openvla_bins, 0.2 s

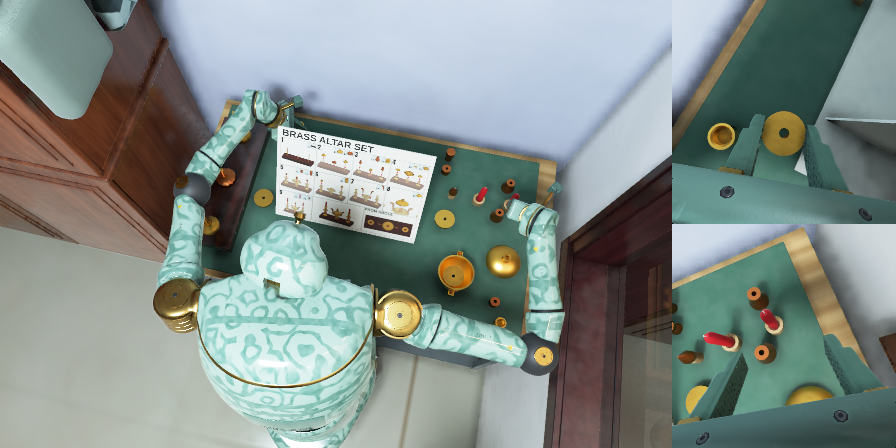R 505 -37 1359, 22 -17 96, 92 35 -15, 76. L -100 -265 1543, 55 27 79, 4 94 -35, 38. Base. Camera 1444, -2 -35 -94

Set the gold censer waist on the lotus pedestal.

128 128 128 128 128 128 175 98 125 109 127 120 104 0 128 128 128
